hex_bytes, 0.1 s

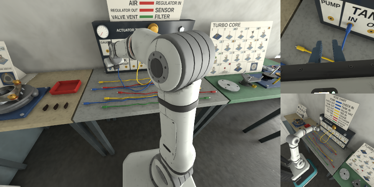R -201 328 615, -39 72 58, 83 0 56, 23. Base. Camera 1278, 0 69 72, 100 0 0

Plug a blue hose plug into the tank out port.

7E77947DF892805767CB2800800800
